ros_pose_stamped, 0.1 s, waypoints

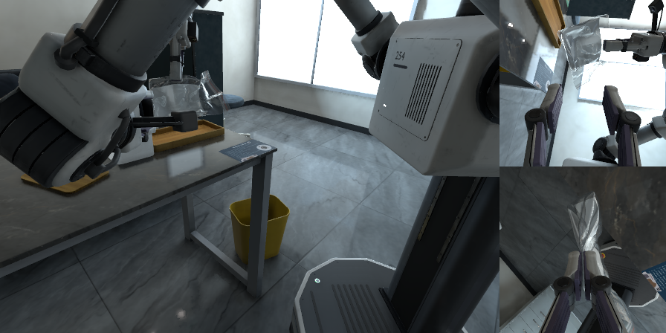R 640 -125 999, 0 50 -87, 0 -87 -50, 1. L 639 118 974, 0 -98 -17, 0 -17 98, 44. Camera 479 547 1096, -3 -89 -45, -100 2 4
right_pose: {position: {x: 0.6400, y: -0.1248, z: 0.9994}, orientation: {x: -0.966, y: 0.000, z: -0.002, w: 0.259}}
right_gripper: {position: 0.0015}
left_pose: {position: {x: 0.6390, y: 0.1179, z: 0.9738}, orientation: {x: 0.766, y: 0.000, z: 0.000, w: 0.643}}
left_gripper: {position: 0.0436}

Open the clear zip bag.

right_pose: {position: {x: 0.6402, y: -0.1251, z: 0.9991}, orientation: {x: -0.962, y: 0.055, z: 0.021, w: 0.268}}
right_gripper: {position: 0.0000}
left_pose: {position: {x: 0.6383, y: 0.1161, z: 0.9759}, orientation: {x: 0.763, y: 0.030, z: -0.035, w: 0.645}}
